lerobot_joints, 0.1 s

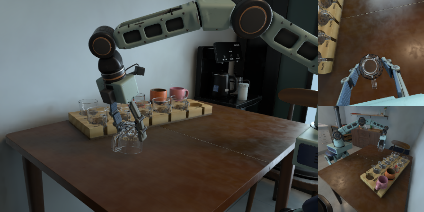R joints -56 59 -20 50 1 85 -54, 496 392 90, 5 -35 -94, -99 -11 -1, 75. Torso joints 240. Camera -81 898 373, 65 -71 -26, -73 -68 2
{"j1.pos": -55.7, "j2.pos": 59.3, "j3.pos": -20.4, "j4.pos": 49.9, "j5.pos": 0.8, "j6.pos": 84.8, "j7.pos": -53.6, "grip.pos": 54, "t1.pos": 240.5}

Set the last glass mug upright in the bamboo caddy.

{"j1.pos": -53.6, "j2.pos": 49.0, "j3.pos": -18.4, "j4.pos": 63.6, "j5.pos": 4.0, "j6.pos": 72.3, "j7.pos": -60.0, "grip.pos": 47, "t1.pos": 240.6}
